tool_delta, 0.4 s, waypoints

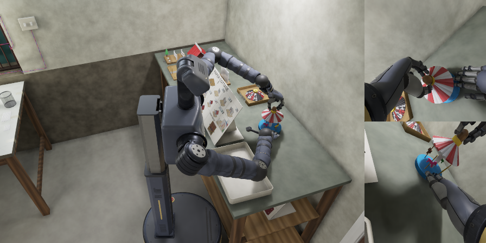R 459 1270 1166, 3 100 5, 54 -6 84, 29, tips 55 104 74, 27 144 97, 4 153 102, -18 145 97, -40 123 85. L 516 1109 1308, -1 100 0, -99 -1 -13, 33, tips 15 -23 124, 24 -71 125, 6 -71 125, -10 -40 66, -21 -39 60. Base. Camera 1273, -2 68 74, 100 3 0

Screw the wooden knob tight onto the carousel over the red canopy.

R499496508506500500485i500500500m501487512r500499501 L500497501501500409501t500500500m500500500r500500500l500500500 B500500500
